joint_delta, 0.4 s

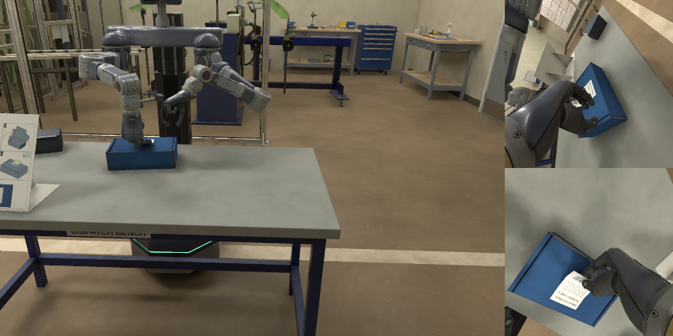R joints -3 92 -98 36 102 -94 32, 536 -3 106, -71 -9 -70, 70 7 -71, 0, tips 14 40 124, 23 50 125, 7 51 125, -10 42 56, -22 42 51. L joints 61 61 -78 125 72 -70 -28, 401 94 135, 33 -2 -94, -19 98 -9, 23, tips 15 -28 124, 24 -66 125, 6 -66 125, -10 -40 66, -21 -39 59. Torso joints 501. Base. Camera 1927 407 601, -92 1 -40, 0 100 2

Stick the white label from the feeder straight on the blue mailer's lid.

R500500500500499501500500t500517493i498493497m499494497r500501500l500500500 L376497485441414530567501t500500500m500500500r500500500l500500499 B500500500
